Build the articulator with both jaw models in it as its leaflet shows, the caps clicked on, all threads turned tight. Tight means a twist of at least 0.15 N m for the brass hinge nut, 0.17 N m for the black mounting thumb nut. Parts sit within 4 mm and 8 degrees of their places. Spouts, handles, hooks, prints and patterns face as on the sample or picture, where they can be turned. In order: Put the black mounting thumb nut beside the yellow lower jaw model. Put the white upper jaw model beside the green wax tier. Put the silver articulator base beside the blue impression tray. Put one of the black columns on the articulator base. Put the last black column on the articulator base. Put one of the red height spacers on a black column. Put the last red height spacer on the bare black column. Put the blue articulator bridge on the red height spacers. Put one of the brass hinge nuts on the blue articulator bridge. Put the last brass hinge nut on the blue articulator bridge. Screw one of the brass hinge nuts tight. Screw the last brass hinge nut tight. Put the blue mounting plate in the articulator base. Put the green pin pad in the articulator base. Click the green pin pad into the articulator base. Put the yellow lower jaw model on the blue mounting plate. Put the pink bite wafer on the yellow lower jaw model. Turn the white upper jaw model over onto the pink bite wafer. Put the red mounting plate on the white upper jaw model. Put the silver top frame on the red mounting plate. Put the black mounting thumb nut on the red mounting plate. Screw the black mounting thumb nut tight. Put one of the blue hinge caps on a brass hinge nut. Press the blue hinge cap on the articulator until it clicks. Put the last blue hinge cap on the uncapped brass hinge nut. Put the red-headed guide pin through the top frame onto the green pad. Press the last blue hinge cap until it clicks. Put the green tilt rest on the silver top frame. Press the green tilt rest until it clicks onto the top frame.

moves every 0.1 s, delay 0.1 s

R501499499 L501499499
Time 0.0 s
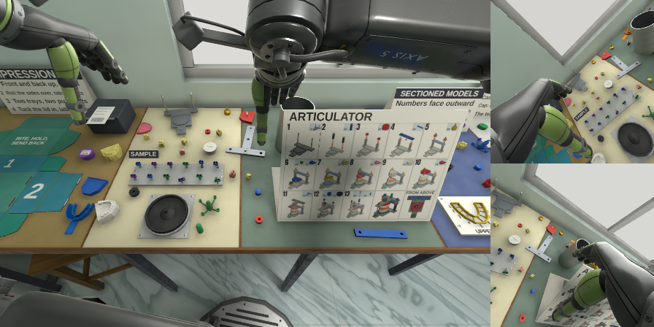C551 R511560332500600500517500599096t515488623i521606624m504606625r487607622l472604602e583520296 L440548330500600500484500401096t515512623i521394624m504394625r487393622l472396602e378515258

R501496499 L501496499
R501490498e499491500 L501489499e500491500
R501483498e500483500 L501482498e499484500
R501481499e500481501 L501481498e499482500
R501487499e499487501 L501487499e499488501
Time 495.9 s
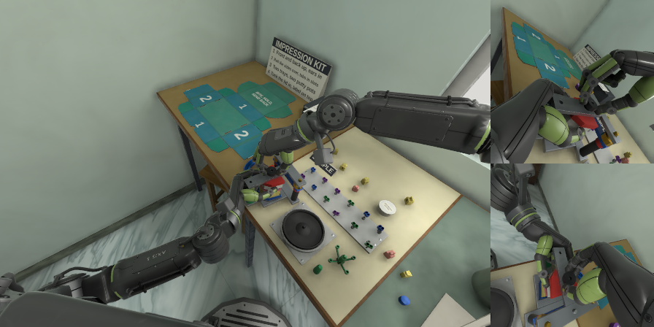C551 R518606336501600501404501529019t515530624i524564625m506564625r490543557l478541552e603541291 L515619335588522542543500410028t515483624i514425625m506455563r490457556l478458551e415617263

R499500498499530501500t502505499r500499501l501500501e497485499
R499500499500529500500t502504499i499497499m500499500r500499502e499500501
R500500499500533499500t502503500r500499503l501499502
R500500499500538499500t502502500i500498500m500501500r500499503l500499503
R499500499500541500500r500499503
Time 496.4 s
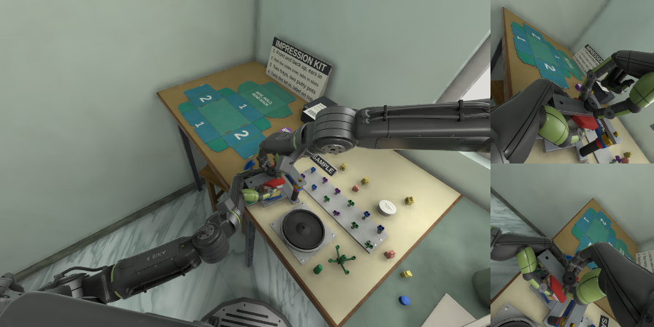C551 R518606336501600500437500578020t515529624i524564625m506564625r490542558l479541553e601533291 L515619335588522542543500410028t515483624i514425625m506455563r490457556l478458551e416617263

R499500499500545500500i500498500r500499503l500499503e473505517
R499499500500549500500t501502499m500499500
R499499500500551499500i499499499r500500502e457504521
R499499499500551499500l501500501
R499499499500551499500l501500501e456507516
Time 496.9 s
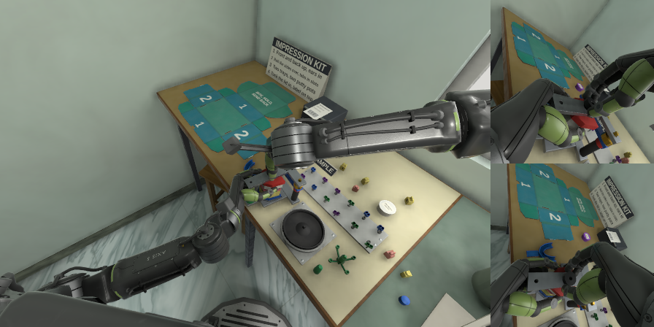C551 R518606336500600500517500599021t515528624i524564626m506564625r490541562l478539556e587536299 L515619335588522542543500410028t515483624i514425625m506455563r490457556l478458551e416617263

R499499499499544499500t501502500i500499500l500500501
R499499499499524499500t500501500l499500500
R500499498499500499500t500498500i500501500m500501500r500500499
R501499498499475500500t500496500i500503500m500503500l500500499
R502499498500458501500e534492489
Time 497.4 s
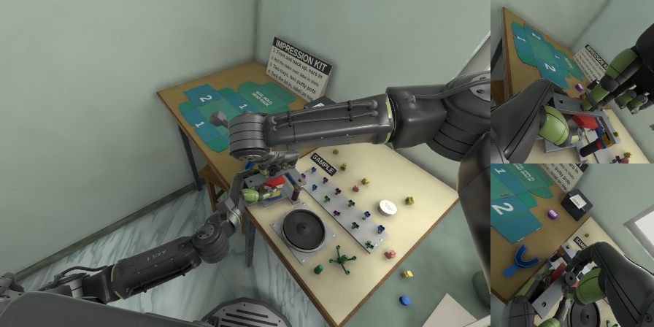C551 R518606336501600500566500575022t515528624i524565626m506565625r490541563l478539557e574538304 L515619335588522542543500410028t515483624i514425625m506455563r490457556l478458551e416617262

R502499498500451501500t500498500
R501499498500450500500i500502500m500501500r500500501e542494482 L501500499
R501499499500450500500i500501500r500500502l501500502
R501498500500452501500e535497480
R501499499500456501500r500500502
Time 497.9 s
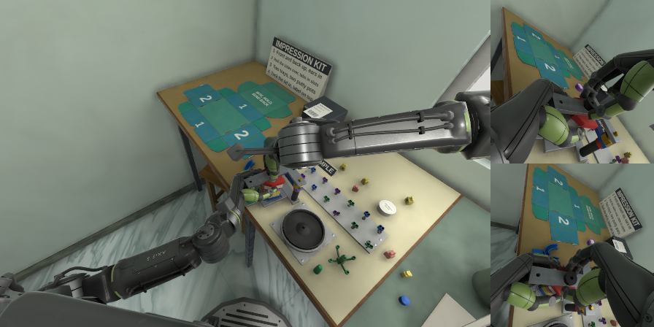C551 R518606336501600500484500599028t515525624i524569626m506568625r490541563l478539557e594535296 L515619335588522542543500410028t515483624i514425625m506455563r490457556l478458551e416617263

R501499499500460501500l500500502e515490488
R501499500500465501500r500499501
R501499501500469501500r500499501
R500499500500471500500
R500498500500471500500e505522501
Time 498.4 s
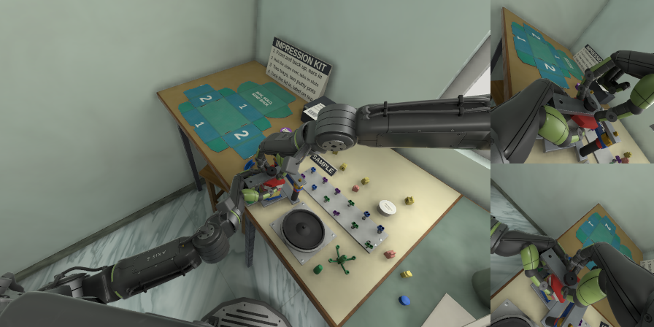C551 R518606336500600500422500563028t515525624i524569626m506568626r490540565l479539560e602532290 L515619335588522542543500410028t515483624i514425625m506455563r490457556l478458551e416618263

R499498500500469501500e506540502
R500499499500466501500e501549505
R501499499501463500500e490546508
R501500500501458500500
R500500500500459500500t500501500i500499500m500499500
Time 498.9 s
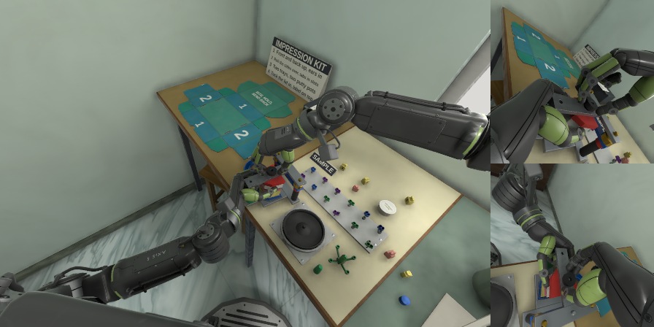C551 R518606336500600500400500507028t515525624i524569626m506568625r490540566l479539560e601551292 L515619335588522542543500410028t515483624i514425625m506455563r490457556l478458551e416618262

R499499499500476500500t501508499i500496499m500496499r500500499l500500499
R500499499501501500500t500503500i500498500m500498500r500500501l501500500
R501499499501526499500t501510498i499495499m500495498r500500499l500500499
R501499498500541499500t502517495i499492498m500492497r500500497l500500497e526484485
R500499497500542500500t503523492i499489497m500490496l501500497e520475488
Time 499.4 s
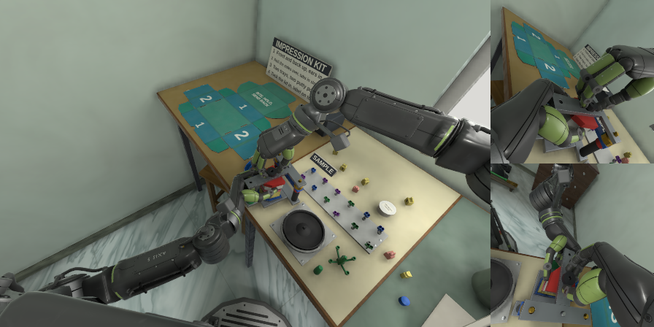C551 R519606336501600500400501496020t514529624i523565625m506564624r490540565l479539559e601553292 L515620334588522542543500410028t515483624i514425625m506455563r490457556l478458551e416618262

R499499497500538501500t503517494i499492497m500494497r500500497
R499498498500535501500t503517495i499491498m499493498r500500497l501501498
R499499498500534500500t503516495l500500498
R498499498500533499500t503515496i499492498m500494499r500500497l500500498e499498501
R498499498500535499500t503512496i499494498m500496498r500500497l500500498
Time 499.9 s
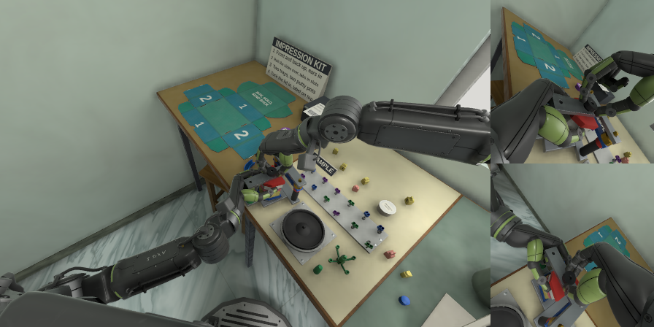C551 R519606336500600500417500556017t514531623i524564625m506563624r491540561l479540555e605543290 L515619335588522542543500410028t514483624i514425625m506455563r490457556l478458551e415617262

R499499499501538500500t503509498i499495499m500497499l500501498
R498499499501541500500t503507498i499497499m500498499r500501498l500501498
R498499499501545499500t503506499m500499500l500501498
R498499500500549499500t503506499i500497499e465502521
R498499500500550499500r499501499l500501499
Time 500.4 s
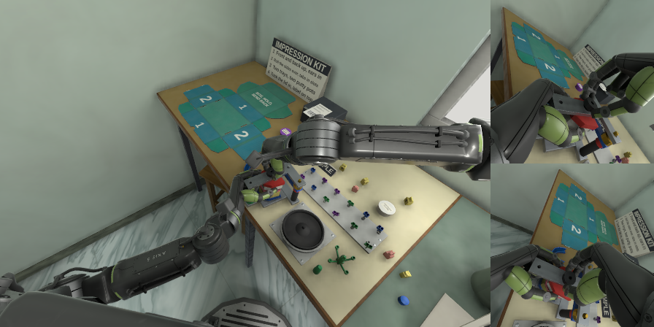C551 R518607336500600500476500597019t514530624i523564625m506563624r491541558l479541552e598547294 L515620335588522542543500410028t514483624i514425625m506455563r490457556l478458551e415618262

R498498499500550499500
R498498499500550499500r499502499e454504518
R499499499500547498500t502504499i500497499r500501500e455490514
R499499499501528498500t501501500i500499500m500499500e470485508
R499498499501504499500t500499500i500501500m500501500r500499500
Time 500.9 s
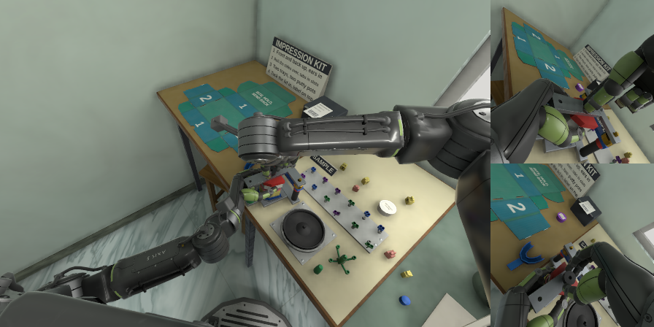C551 R518606336500600500563501578019t514530624i524565625m506564625r490542556l478542551e576546303 L515619335588522542543500410028t515483624i514425625m506455563r490457556l478458551e416617263

R501498499500479500500t500496500i500503500m500503500r500499500
R502499499499460500500
R502499499500452500500m500502500e541490485
R501500498500450500500
R501499498500450501500m500501500r500500502l500499501
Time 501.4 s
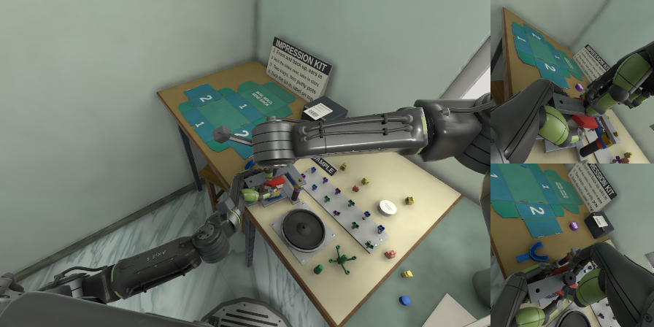C551 R518606336501600500525500597026t514526624i524568625m506567625r490541557l478542551e586541300 L515619335588522542543500410028t515483624i514425625m506455563r490457556l478458551e416617263

R501499499500451501500t501499500r500500504l501498503e537496479
R501499499500455501500m500501500r500499503l500499502
R501499500500458500500e518490487
R501499500500462500500r500500502l500500502
R500498500500466501500r500500502
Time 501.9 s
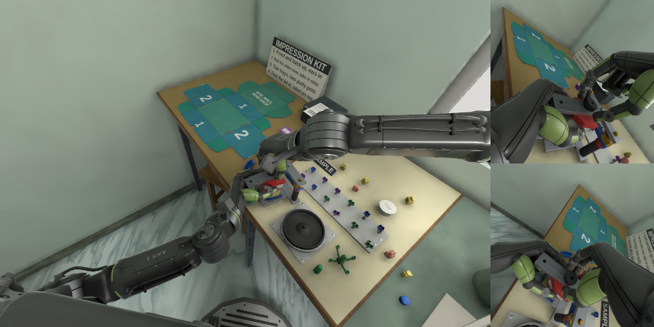C551 R518606336501600500435501576028t515525624i524568625m506568625r490540560l478540554e603538291 L515619335588522542543500410028t515483624i514425625m506455563r490457556l478458551e416617262

R500499500500468501500i500501500l501498503
R500499500500468501500r500500502l501498503
R500499500500466500500r500500502l501499503e500534503
R500499500500465500500r500500502e495544505
R501500499500461500500r500500502
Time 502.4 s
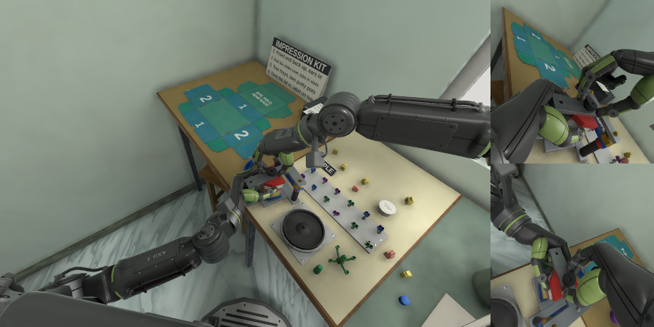C551 R518606336501600500405500531028t515525624i524569625m506568625r490540563l479538558e604545291 L515619335588522542543500410028t515483624i514425625m506455563r490457556l478458551e416618263

R501499499501455500500r500500502l500501501
R499498499501462501500
R499499499500481501500
hold
hold
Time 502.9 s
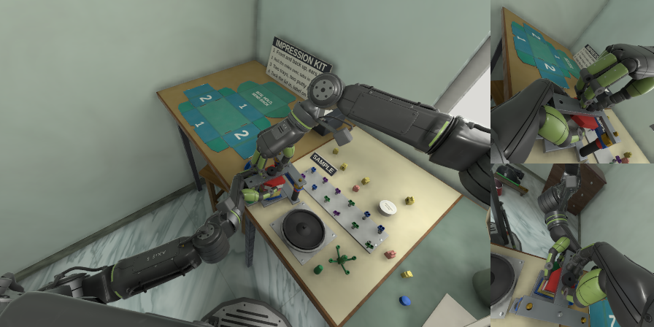C551 R518606336499600500405500469028t515525624i524569625m506568625r490540566l479539559e595556296 L515619335588522542543500410028t515483624i514425625m506455563r490457556l478458551e416617262

hold
hold
hold
R501500500
hold
hold
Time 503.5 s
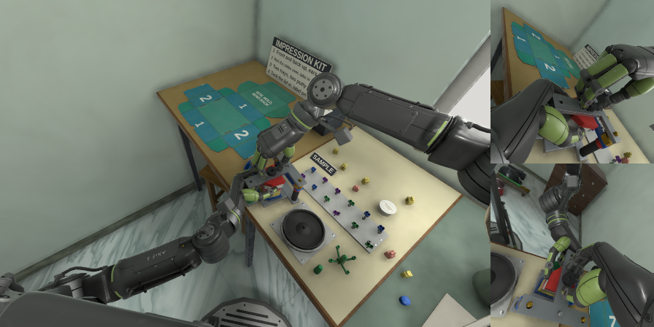C551 R519606336500600500405500469028t515525624i524569625m506568625r490540566l479539559e594556296 L515619335588522542543500410028t515483624i514425625m506455563r490457556l478458551e416617262

hold
R500498499500502499500t500504500i500496500m500496500
R499498499501506499500
R500499499501523499500i500496500
R500499498500540500500t501505499m500498499e524488486
R500499498500542500500t502514496i499494498m500495497r500500497l500500498e523478486
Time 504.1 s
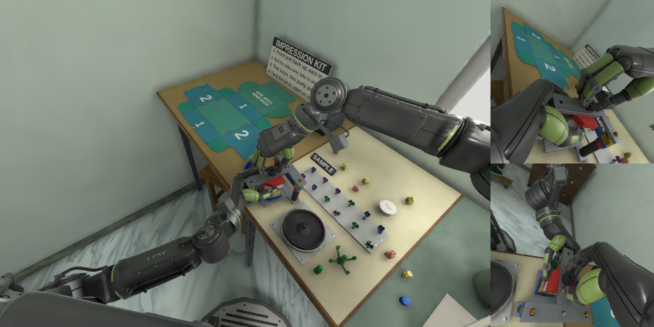C551 R519606336502600501400502502021t514528624i524565625m506564625r490540566l479539559e601553293 L515619335588522542543500410028t515483624i514425625m506455563r490457556l478458551e416618262

R500499498500538500500t503522493i498491497m500491496
R499499498500536501500t502519494m500493497r500500497l501500497
R499498498500535501500i499491498m500492498r500500497e505490496
R499499498500535500500t503517495m500493498r500500497l501501498
R499499499500536499500t503515496i499492498r500500497l500500498
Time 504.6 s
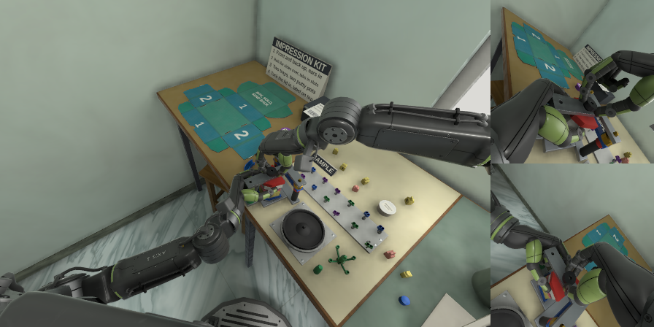C551 R519606336501600500423501564017t513531624i524564625m506563624r490540561l479540556e605545290 L515619335588522542543500410028t515483624i514425625m506455563r490457556l478458551e416618262

R499499499500539500500t503512496i499494498m500495498r500500497l500500498
R498499499500544500500t503509498i499496499m500496499l500500498
R498499499500547499500t503507498i499497499m500498499r500501497l500501498
R498499499500549499500t502506498l500501498
R499499500500550499500t502505499i499498500m500498500
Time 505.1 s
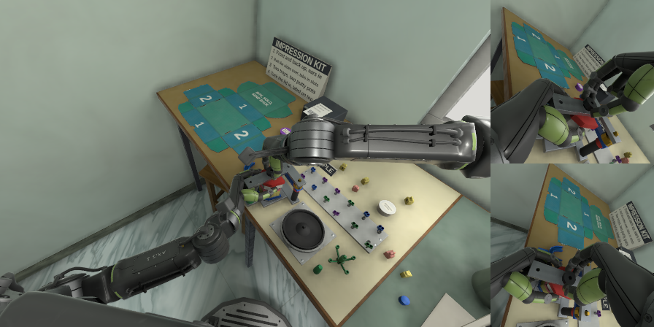C551 R518606336500600499486501599019t514530624i524564625m506563625r491541558l479540553e598546294 L515619335588522542543500410028t515483624i514425625m506455563r490457556l478458551e415618262

R499498500500551499500i500497499r499501499l500501499e456504521
R499499499500551499500t502509498i500496499m500497499e453502518
R499499499499546499500t502507498i500497499e457492514 Le501500500
R499498499499528499500t501502500i500499500m500499500r501500500
R500498499500506499500t500498500i499502500m500501500l500499500e491492502
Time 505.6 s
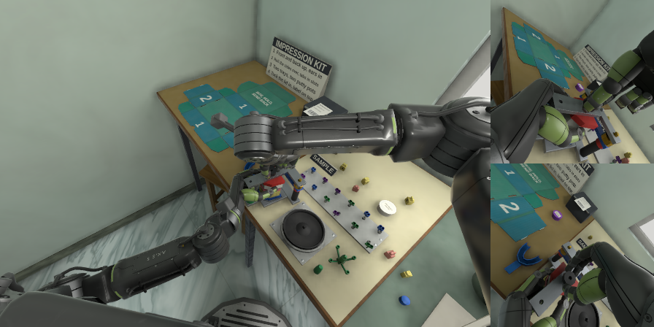C551 R518606336500600500566501575019t514530624i524564625m506563625r490542557l478541552e577547303 L515619335588522542543500410028t515483624i514425625m506455563r490457556l478458551e416618262

R501499498500480500500t500496500i499504500m500503500 Lt499471493
R501499498499460500500m500503500
R502499498499452500500t500498500i500502500e541491485
R502499499500450500500
R501499499500450501500m500501500r500499501l501500501e540497480
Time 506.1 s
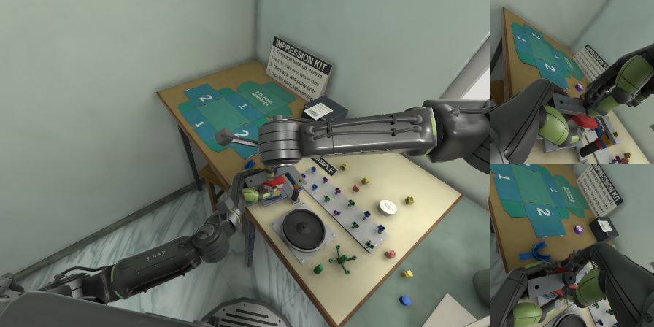C551 R518605336501600499516501599026t514526624i523568625m506567625r491542557l478540552e586542300 L515618335588522542543500410028t514483624i514425625m506455563r490457556l478458551e416617263

R501499499500451501500t501500500r500498503
R501499499500455501500r499499506l501499505e526495483
R501501498499459501500t501499500m500501500r499500504l500499504e517489487
R500499500500461501500r499499503
R500498501500465501500r500500502l500500502
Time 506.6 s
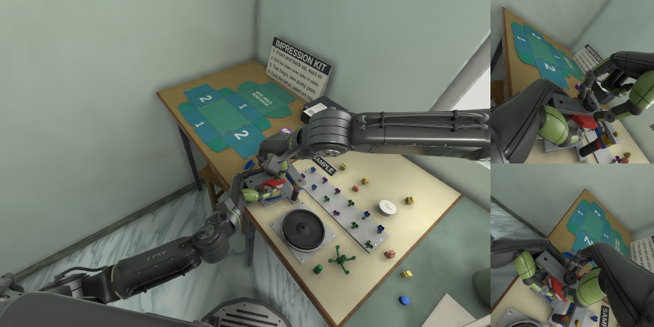C551 R518606336501600500430501572028t515525624i523568625m506568625r490540562l479539556e603538291 L515619335588522542543500410028t514483624i514425625m506455563r490457556l478458551e416618263

R501499501500468501500r500500502
R500499500500467500500r500500502l500500502e502521501
R499498499501465500500r500500502l500500502e499536504
R500499499500463500500r500500502e492543506
R501500499500459500500
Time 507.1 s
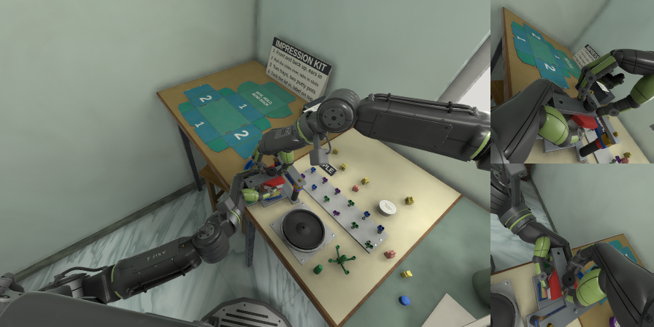C551 R518606336501600500401501516028t515525624i523568625m506568625r490540565l478539559e602551292 L515619335588522542543500410028t514483624i514425625m506455563r490457556l478458551e416618262

R501500500500454501500t500501500i501498500m500498500
R499499499501466501500t500504500i501496500m500496500
R499499499501488500500
R501499499500514499500
R501499499500536499500t501503499e523489487
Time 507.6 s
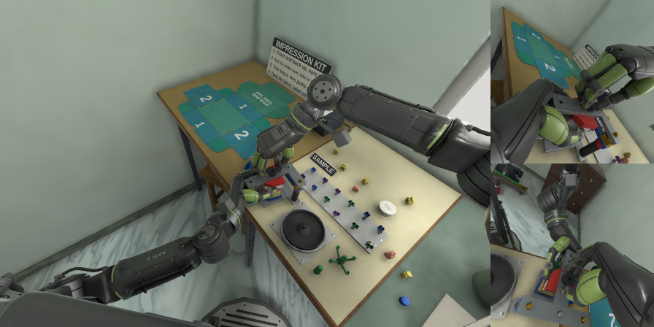C551 R518606336501600500403501474022t515528624i524565625m506565625r490540566l478539559e595557296 L515619335588522542543500410028t514483624i514425625m506455563r490457556l478458551e416618262

R501499498500543500500t502512497i499494498m500495498r500501498l501500498e526478485
R500499498501540500500t503520494i498490497m499491496r500500497
R499499498501538500500l501500497
R499499498500537501500t502519494i498490497m500492497r500500497e507490495
R499498499500536501500t502517495r500500497l500500498e502501499
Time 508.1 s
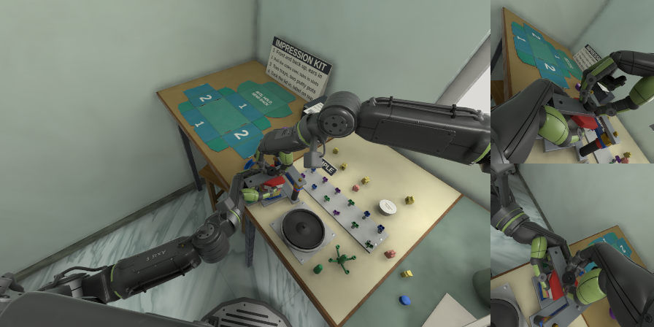C551 R519606336501600500415501552018t514530623i524564625m506563624r490540563l479539556e605546290 L515619335588522542543500410028t514483624i514425625m506455563r490457556l478458551e416618262

R499499499500536500500t502514496i499492498m500494498l500500498
R499499499500540500500t503512496i499493498m500495498r500500497l500500498
R499499499500543499500t503510498i499495499m500496499l500501498
R498499499500546499500t503508498m500497499r500501497l500501498e473502518
R498499499500549499500t502507498i499495499l500501498
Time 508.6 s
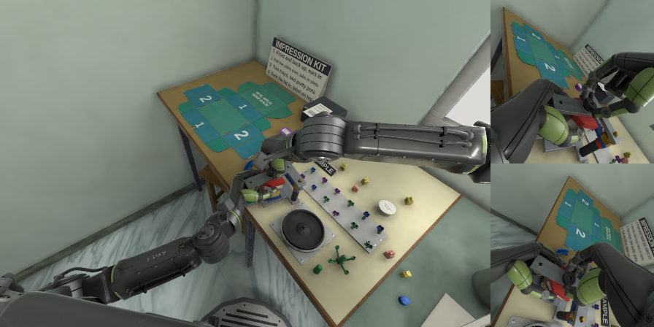C551 R518606336501600499466501594018t514530624i524564625m506563625r490540559l479540553e602548292 L515619335588522542543500410028t514483624i514425625m506455563r490457556l478458551e416618262

R499499499500551499500t502506499i500496499m500497499l500501498
R499499500500550499500t502505499i500497499m500498499r499501499e457506520
R499499500500551499500e454504518
R499499499500548499500t502504499e456493515
R499498498500530499500t501502500i500499500m500499500r501500500e472484508
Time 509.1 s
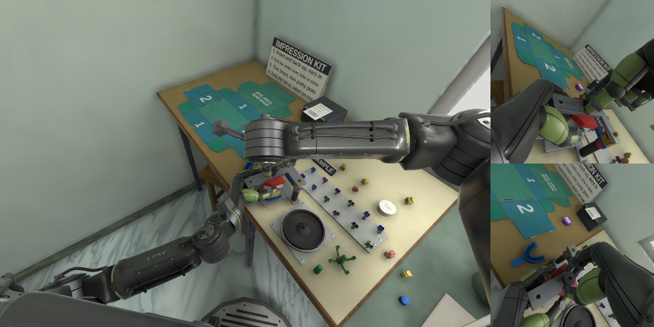C551 R518606336499600500562501578019t514529624i524564625m506563625r490541557l478541551e577549303 L515619335588522542543500410028t514483624i514425625m506455563r490457556l478458551e416618262

R500498498500508499500t500499500i500501500m500501500
R501499499499482499500t500497500i500503500m500503500e510490497
R501499499499461500500t500497500i500503500
R502499498500452500500t500497500m500502500e539490486
R502499498500450500500t500499500 Lt501471492
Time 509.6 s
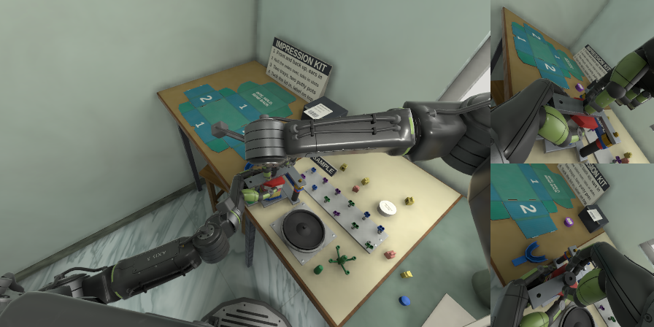C551 R518606336500600499536501593025t514526624i524567625m506567625r491541557l478541551e581544302 L515619335588522542543500410028t514483624i514425625m506455563r490457556l478458551e416618262

R501499499500450501500e540496480
R501499499500450501500t501500500i500501500m500501500r499500503l500499501
R501499499500454501500r499499504l500498505
R501499499499458501500m500501500l500499504e520495486
R501499499499462500500l500500503
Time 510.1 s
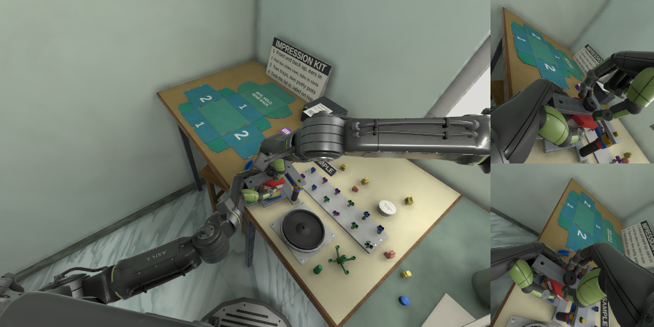C551 R518606336501600500448501586027t514526624i524568625m506568625r490541560l478540554e601542293 L515619335588522542543500410028t514482624i514424625m506455563r490457556l478458551e416618262

R501499500500465501500t501499500r500500502l501500502
R500499501500466501500l500500502
R500499501501466501500r500500502e502518500
R499498500501465501500r500500502l500500502e498535503 Le500501501
R500499499500463500500r500500502e491543506
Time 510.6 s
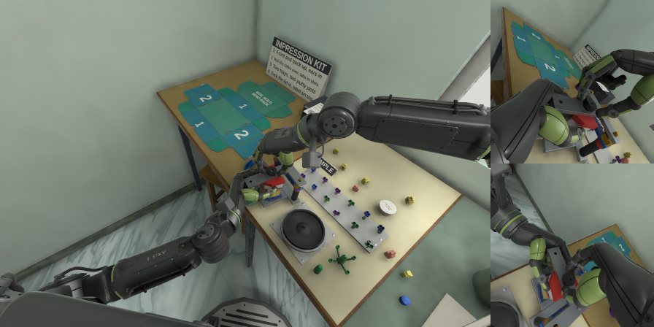C551 R518605336501600500405501530028t515525624i524568625m506568625r490540563l478540557e604547291 L515619335588522542543500410028t514482624i514424625m506455563r490457556l478458551e416617263

R501499499500458500500r500500502
R501500499500454500500r500500502l501500501
R499499499501466500500
R499499499501485500500
Rl500499501
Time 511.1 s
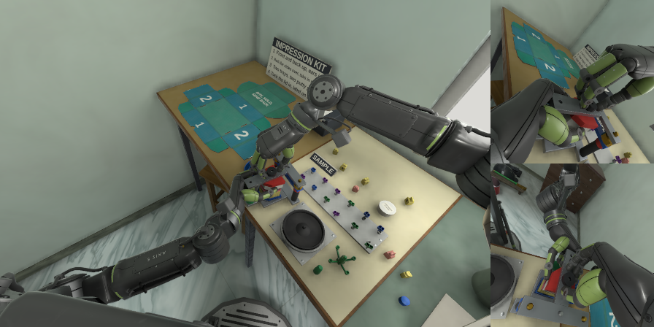C551 R518606336501600501405501469028t515525624i524568625m506568625r490540566l479540559e594558296 L515619335588522542543500410028t515483624i514425625m506455563r490457556l478458551e416618262

R501499499500500500500
Rt500501500i500497500m500498500
R500500500500501500500t500504500i500496500m500496500
R501500500500503500500
R501500499500517500500
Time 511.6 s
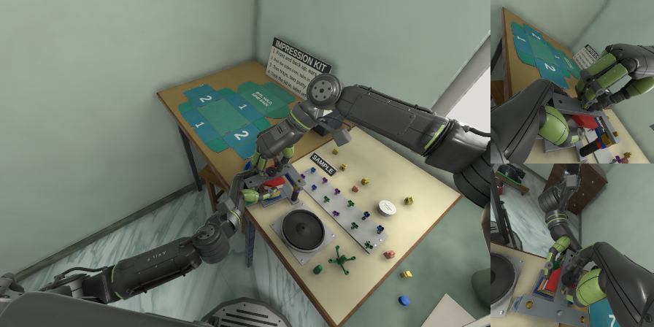C551 R518606336500600500405501470024t515527624i524565625m506566625r490540566l478539560e594558296 L515619335588522542543500410028t515482624i514425625m506455563r490457556l478458551e416618262

R501500499500536499500t500503499i499497499m500498499l500500499e526490485
R501499498500543500500t501511497i499493498m500495498r500500497l501501498
R500498498500540501500t502519494i498489497m500491496l501500497
R499498498500538501500r500500497l501501497
R499498498500537500500r500500497e507490495
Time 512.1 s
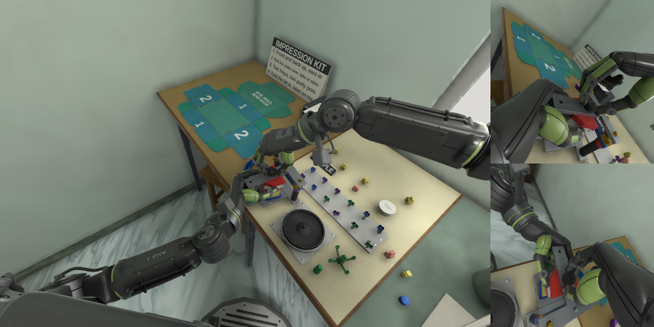C551 R519606336501600500408500540018t514530623i524563625m507563624r490540563l479539557e605551290 L515619335588522542543500410028t514482624i514424625m506455563r490457556l478458551e416618262

R499498498500537500500t503516495m499493498r500500497l501500498e503506497
R499498499500539500500t502513497i499492498m499495499r500500497l500500498
R499498500500542500500t503511497i499493498r500500497l500500498
R499499500500545500500t502509498i499494499m500497499l500500498
R499498500500548499500t502507499i499496499m500498499r500501497l500501498
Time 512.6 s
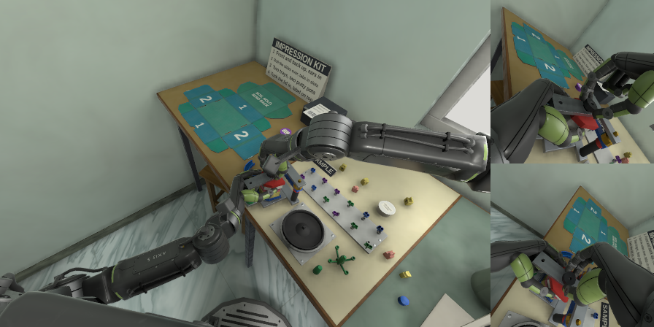C551 R519607336500600500453500588018t514530624i524563625m506562625r490540559l479540554e604554290 L515620335588522542543500410028t514483624i514425625m506455563r490457556l478458551e416618262

R499498500500550499500t501505499i500497499m500499499l500501498
R499499499500550499500t501503499m501500500r500502499l500501499e459505522
R499499499500550499500t501502499i500498499r500501501l500500501e456500521
R499498499499550499500r500500503l500500502e453483520
R499498499499546499500t501502500i500499500r500500502e457471516 Le499498502
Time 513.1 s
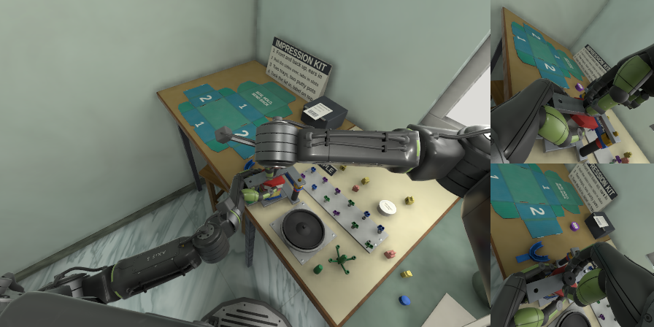C551 R518606336499600500542500591020t514528624i524564625m507564625r490542558l478541553e586555300 L515619335588522542543500410028t515483624i514425625m506455563r490457556l478458551e416617262

R499498499500527499500t500501500m499500500r500500499l500500499e473477509
R500498499500503499500t500499500i500501500m500501500e492482502
R502500498499477499500t500497500i500504500m500503500e516481495
R502499498499458500500
R502499498499451500500
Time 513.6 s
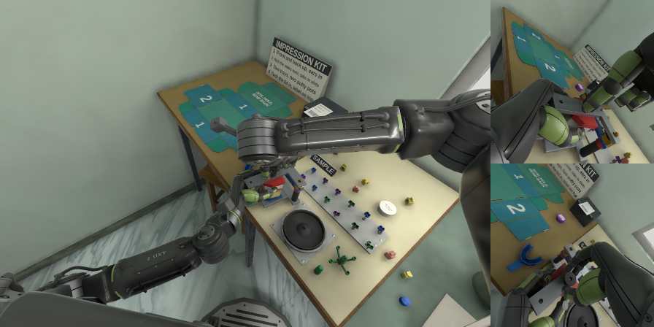C551 R518606336500600500550500587025t514526624i524566625m507566625r490541558l478541552e578543303 L515619335588522542543500410028t515482624i515424625m506455563r490457556l478458551e416617263

R502498499500450501500i500502500m500501500r500499502l500500502
R502500499500450501500t501500500m500501500r500498503
R501499499500451500500r500499506l501499505
R501499499500455500500l500500503e526495483
R501499499500459501500l500500503
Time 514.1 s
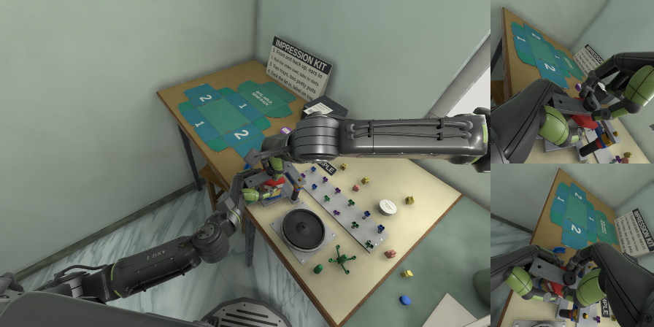C551 R518606336501600499453501588028t515525624i524569625m507568626r491540563l478540557e601541292 L515619335588522542543500410028t515482624i514424625m506455563r490457556l478458551e415617263

R501499500500462501500r500500502l500500502
R500499501500465501500r500500502l501499502
R500498501500466501500l501499502
R500498500500466501500e501521501
R500499500500464500500e496537504
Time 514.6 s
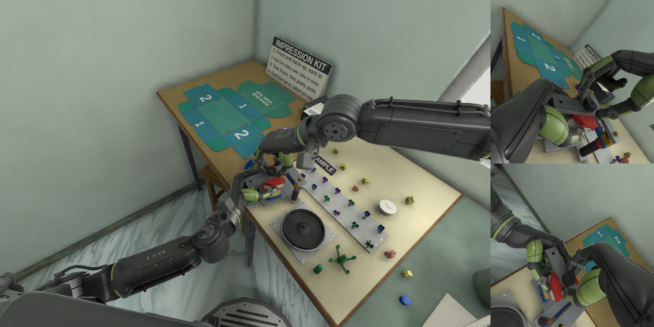C551 R519605336501600500411501546028t515525624i524569625m507568626r491540565l479539559e604541290 L515619335588522542543500410028t515482624i515425625m506455563r490457556l478458551e415617263

R500500499500462500500e490540506
R500500499500458500500
R500499500501456500500t500504501i499495500m500496500
R499499499501470501500
R500499499500492500500t501500500i500499500m500499500
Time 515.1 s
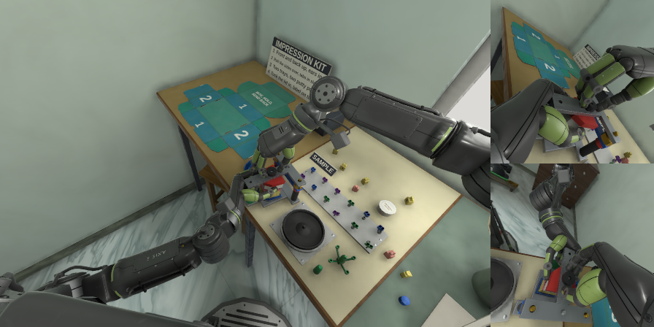C551 R518606336500600500403500474025t515527625i524566626m507566626r491540566l479539560e596557295 L515619335588522542543500410028t515483624i515425625m506455563r490457556l478458551e415617263

R501499499500519499500t501506498i500497499m500496499l500500499
R501499499501539499500t500502500i500499500m500499500l500500501e526490485
R501499498501544500500t500501500i500499500l500500501
R500499498500541501500t501506499i499497499m500498499l500500499
R499499498500538501500t502511497i499495499m499495498r500500497l500500497
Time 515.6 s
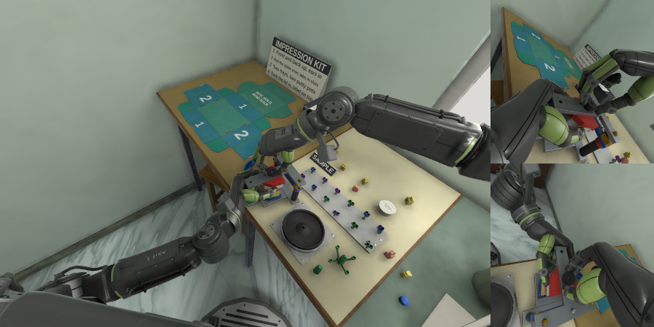C551 R519606336501600500403501524022t515528625i524565626m507565626r491540566l479539560e602554291 L515619335588522542543501410028t515482624i514424625m506455563r490457556l478458551e415617263

R499499498500537500500t501508498i499496499m499496498l501500497e505497496
R499499498500537500500i500496499l501501497e500509499
R499499499500540500500t501505499m500497499r500500497
R499499499500543500500i500497499l500500498
R499499499500546500500t501504499m500498499l500500498
